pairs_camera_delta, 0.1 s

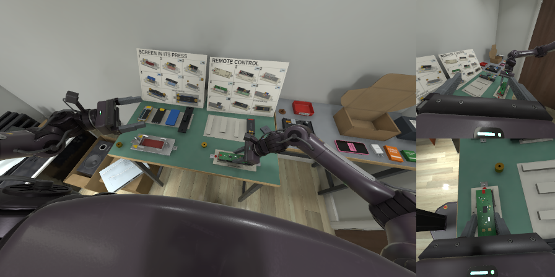R 135 88 675, -58 35 74, 18 -83 53, 39. L -234 -93 474, 94 -23 23, 32 81 -48, 110. Base. Camera 663, 0 -54 -84

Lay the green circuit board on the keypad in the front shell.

R: position x=+0 y=+0 z=+2 rotation rx=+0.4 ry=+0.5 rz=-0.3 grip=-4 | L: position x=+0 y=+0 z=+0 rotation rx=+0.1 ry=+0.0 rz=+0.0
